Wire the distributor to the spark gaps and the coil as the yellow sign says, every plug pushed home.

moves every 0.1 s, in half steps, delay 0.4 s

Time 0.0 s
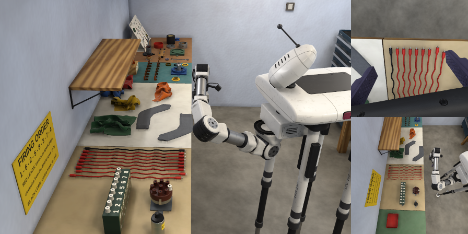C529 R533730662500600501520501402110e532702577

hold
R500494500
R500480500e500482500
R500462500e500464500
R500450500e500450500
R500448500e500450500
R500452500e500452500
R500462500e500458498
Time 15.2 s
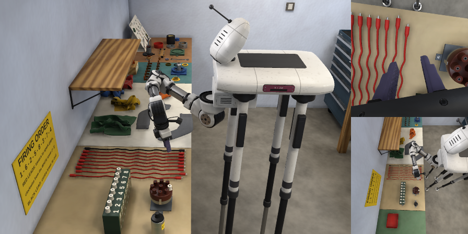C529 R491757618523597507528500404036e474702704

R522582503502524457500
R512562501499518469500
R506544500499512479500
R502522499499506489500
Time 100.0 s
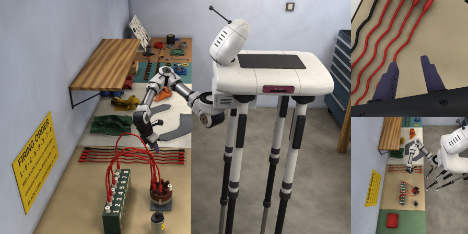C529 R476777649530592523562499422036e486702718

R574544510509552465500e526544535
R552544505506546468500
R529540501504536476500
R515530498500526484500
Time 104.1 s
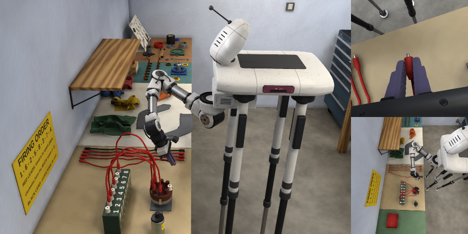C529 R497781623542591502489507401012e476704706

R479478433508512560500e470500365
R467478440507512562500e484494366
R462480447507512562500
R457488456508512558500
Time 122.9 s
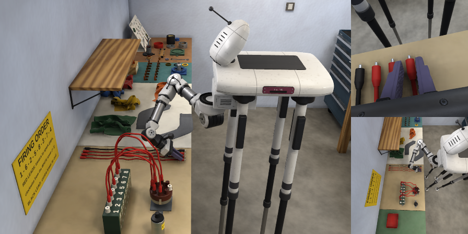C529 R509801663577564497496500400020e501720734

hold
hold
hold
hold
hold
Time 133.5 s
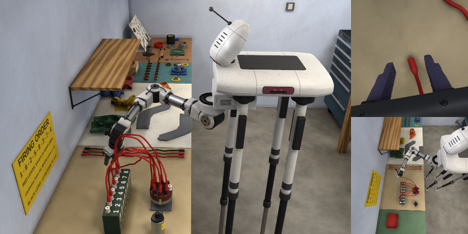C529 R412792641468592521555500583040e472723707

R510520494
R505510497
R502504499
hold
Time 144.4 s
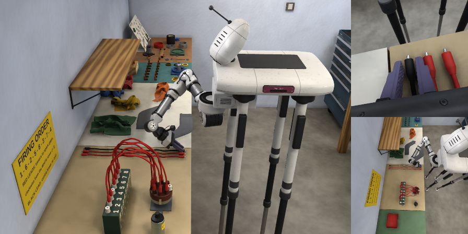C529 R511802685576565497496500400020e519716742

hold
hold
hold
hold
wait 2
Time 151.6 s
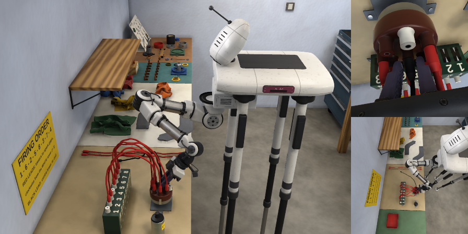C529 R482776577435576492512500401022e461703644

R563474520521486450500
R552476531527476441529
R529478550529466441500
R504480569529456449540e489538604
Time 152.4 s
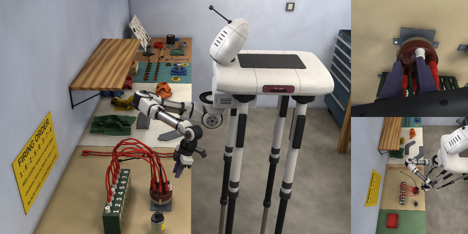C529 R500766584472596501530510405030e458708653

R416498590506444493500e549510634
R412500587505444495500e562492623
R410502581507444496500e555506602
R407502576509442496500e547514578
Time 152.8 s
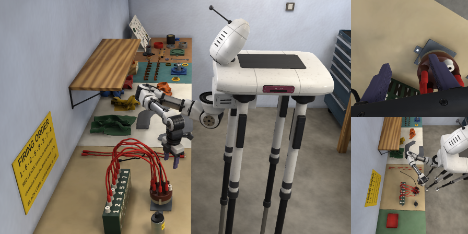C529 R493764599489599508560513421060e461710679

R406506572512442495500e541502558
R403508569512442495500e536494544
R401512566516442496500e523502531
R400514564516442496500e511514515
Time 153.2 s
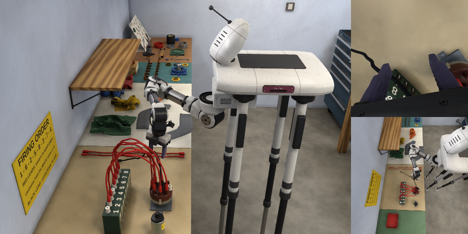C529 R474764619491599508588512453060e472710704

R400518562519442497500e504510507
R400520562519442497500e503506505
R401526560521442499500e500508502
R401530560520444501500e498508500
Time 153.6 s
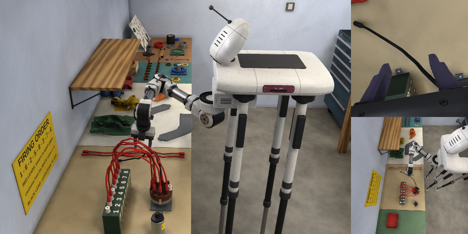C529 R455765634491599513599510492060e479712714

R411536550520448503500e496510499
R426538539517456504500e496510499
R452540521513466505500e495510497
R476536506511476505500
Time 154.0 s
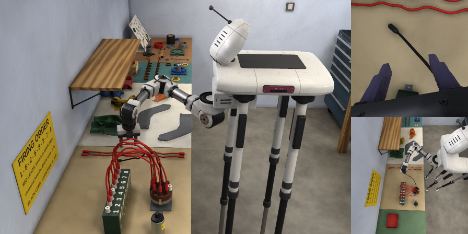C529 R438768645489597520596505527060e480714716

R493522496505486503500
R497508495
hold
hold
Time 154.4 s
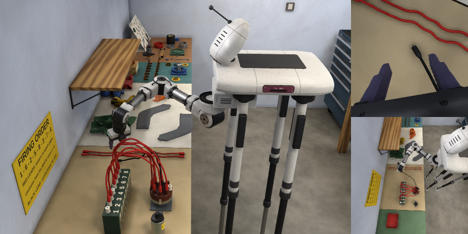C529 R421776655480594528581500559060e479716716

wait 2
R498510508501494502476
R496524517503484505500
R493542529505474505500
R492556531507468506500
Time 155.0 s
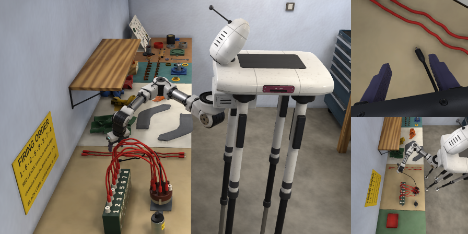C529 R420779655477593529577500563060e479717716

R500572527507470506500
R509582513502476507490e516532518
R516576500501486504500
R518562492
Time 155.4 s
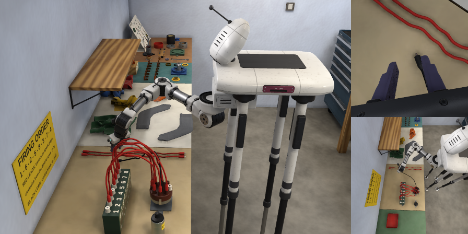C529 R419785659471592528569500572036e481718718

R515542489
R510526492
R505512497
hold
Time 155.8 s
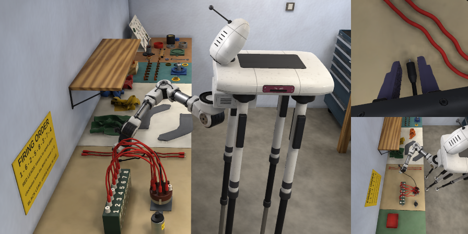C529 R421800661464590525558500582026e484724723

hold
R500502500500500498474
hold
hold
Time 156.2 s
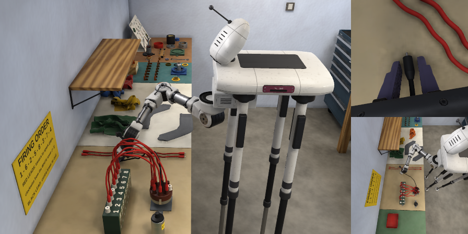C529 R422804660463590525558500582026e484728722

hold
hold
hold
hold
hold
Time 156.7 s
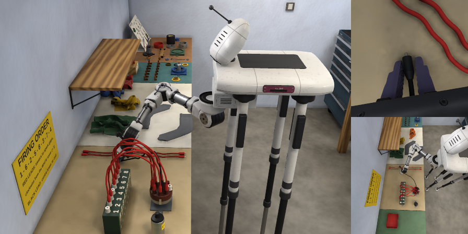C529 R422804660464590526558500582014e483728722

R505484495498502500500
R512464493496506499500
R522444487495518495500
R533436482494532490500
R544434472492542490500
R556436466490546489500e484480482
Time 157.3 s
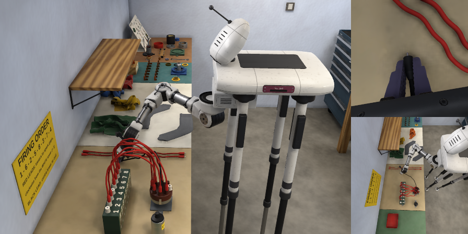C529 R423804659464590525558500581013e483728722

R565442461490548489500e482480479
R571448456490548491500e483462475
R575456448492546492500e482450471
R577460445491546494500e482458471
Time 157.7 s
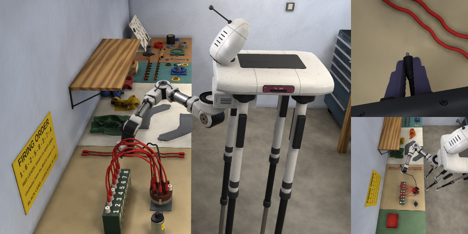C529 R428793657472592527569500572013e482724720

R582466442491546494500e482472473
R582470442491546496500e488454472
R583474440493546496500e486452466
R581476438492546498500e484462465
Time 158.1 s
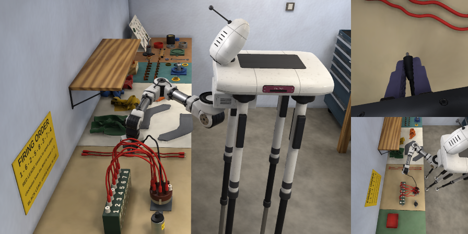C529 R440782648486595527589500546013e479717716

R582480436490546498500e482480465
R580482435490544500500e480488464
R578482433490544500500e475502461
R577482430489546501500
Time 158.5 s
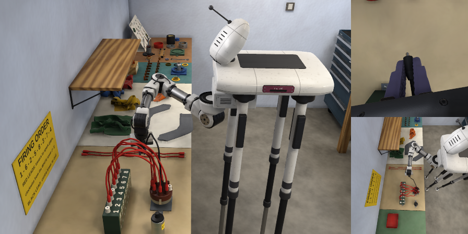C529 R459775635498597524599500512013e476709710

R575484430489548503500
R571486431488548505500
R567488428488546505500
R562488425488546507500e472492429
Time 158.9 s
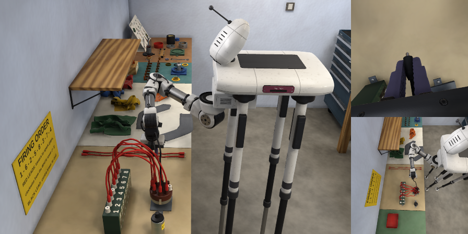C529 R475771622504598517598500481013e472706702

R558490424489546510500e469500418
R554492423489548510500e469506410
R547492419489548512500e472508398
R542492416488548516500e480498388
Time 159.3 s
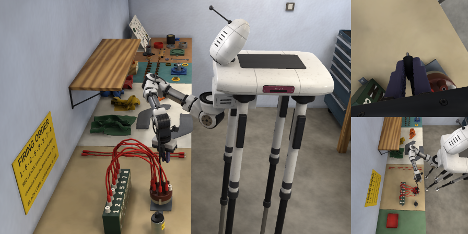C529 R487768610504599509589500454013e468701692

R532494413489546518500e487500379
R524496411491544520500e496494375
R513496406491544520500e500508374
R503494404490542524500e514494378
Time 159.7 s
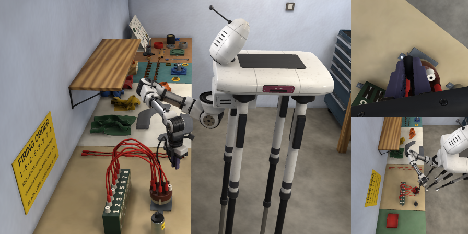C529 R500766593497600500567502426013e462702674

R489494403492540525500e528478387
R478490404491538527500e538466398
R464488405493534527500e542472407
R453484406493532529500e542478414
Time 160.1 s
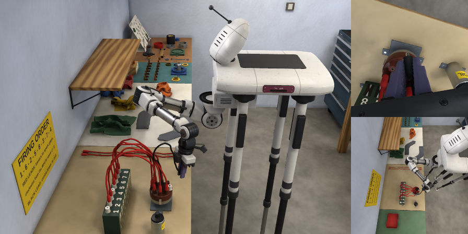C529 R505765575483598496541504409013e461701649

R443482407495530530500e543484420
R437480412495528530500e543488426
R429488419497528528500e542498430
R428500426500526527500
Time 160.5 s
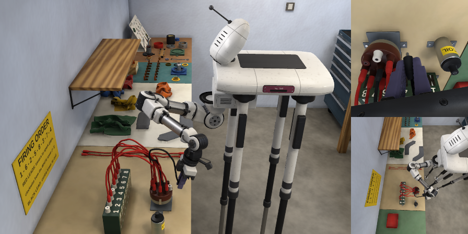C529 R501763555464593498515503401013e467697627

R437518445501524523500
R450534467500518516500
R468538486500512510500
R482532498500508506500
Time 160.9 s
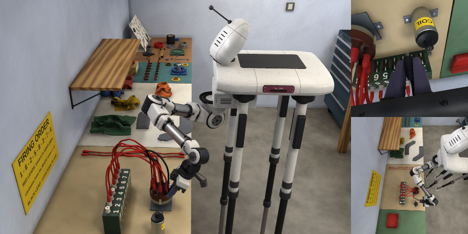C529 R489760538447585505494501400013e476695612

R494518500
hold
hold
hold
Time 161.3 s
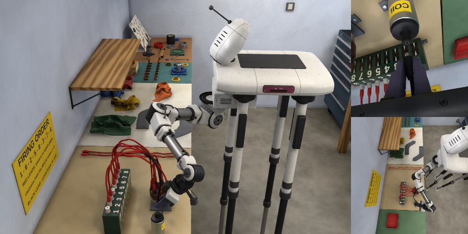C529 R479764529438577513480500402013e480700603

R500504502
R498508501
R498510501
R498510500
R500510500e503500497
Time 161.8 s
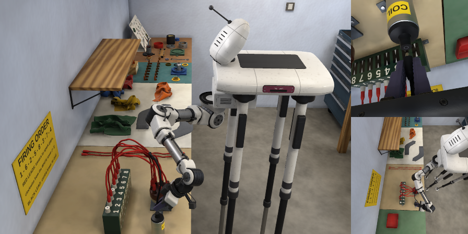C529 R478767529437577514478500402013e480701602

R500512500
R500514500
R500520500500500498500
R500528500501500496500
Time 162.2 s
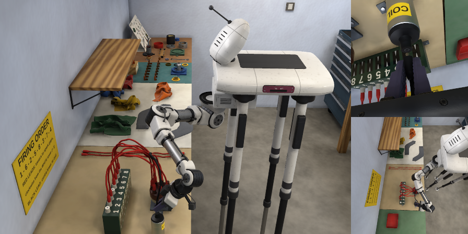C529 R478768530437577514478500402013e480702602

R498534500
R498540501500500494500
R498546501
hold
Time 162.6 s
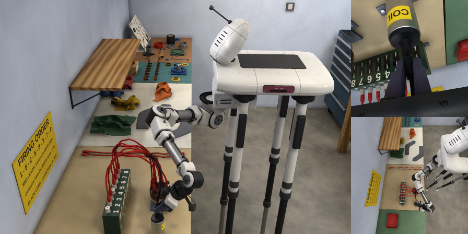C529 R478770530437576514478499402013e480703601

hold
hold
R500520500501498496500
R500506500502500499510e502494500
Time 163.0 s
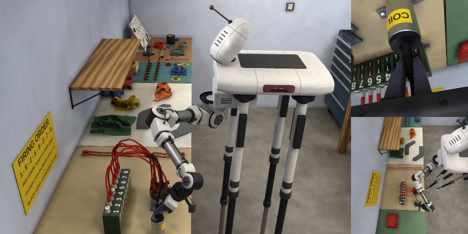C529 R478772530437577514478499403013e479704601

R500502500502500500507
hold
hold
R502500499
R522486495
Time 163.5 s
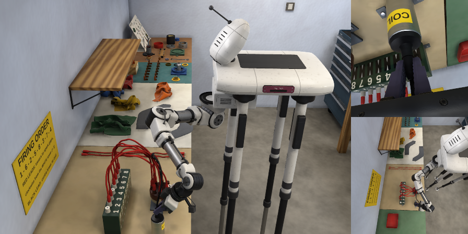C529 R478772530437576514477500403013e480704601

R545474493499498496500
R569466503496494483500e505480505
R581466524494492468515e484478533
R584474562492486457500e456482568
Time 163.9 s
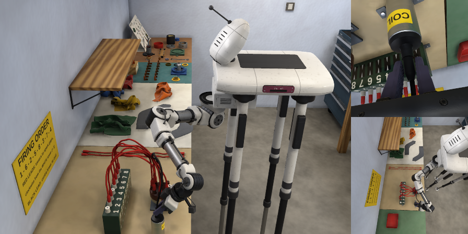C529 R478772530437576514477500403020e480704601

R579484596493484453516e435494597
R566494624495482453500e427504620
R555500635495482453500e428522633
R543504641499482454500e431538644
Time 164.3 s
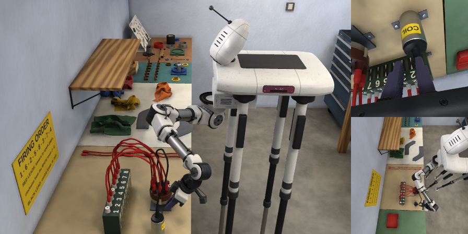C529 R490766530445583510481500402020e480700602

R534506644501482453500e442552650
R522506645503484453500
R511508647506484452500
R500512648508486452500
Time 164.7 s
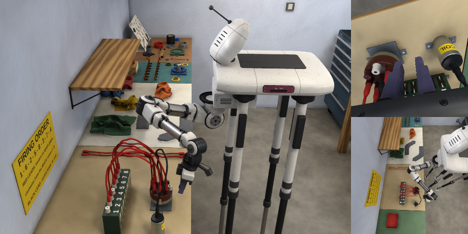C529 R505764556476597500494499400020e467701624

R490516648510486453500
R482522648511488455500e529592674
R478526647511490455500e551590669
R480530648509494457500e575556671
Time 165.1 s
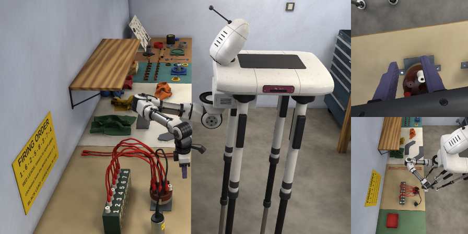C529 R509765580504600501504501400036e457713655

R482532648509496457500e593516665
R488536649506500460500e613482660
R496538649505504462500e624466642
R508542650503508464500e634458624
